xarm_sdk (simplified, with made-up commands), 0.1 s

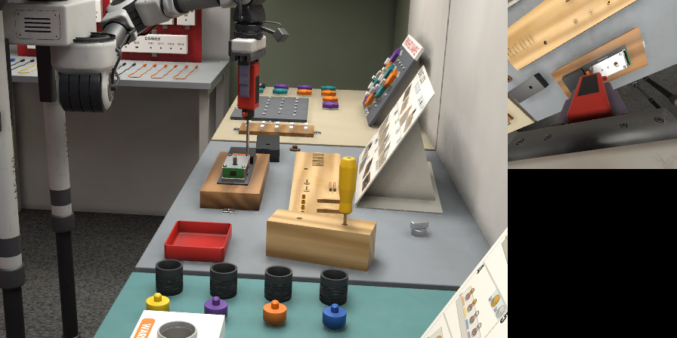R 565 188 1094, 0 1 -100, -23 -97 -1, 42. Base. Camera 719 -1506 1405, -8 96 -28, 100 9 2
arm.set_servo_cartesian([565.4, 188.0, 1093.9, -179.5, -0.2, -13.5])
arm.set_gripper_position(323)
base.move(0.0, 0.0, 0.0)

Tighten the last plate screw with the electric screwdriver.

arm.set_servo_cartesian([565.7, 188.1, 1087.1, -179.6, 0.1, -13.6])
arm.set_gripper_position(246)
base.move(-0.1, 0.0, 0.0)
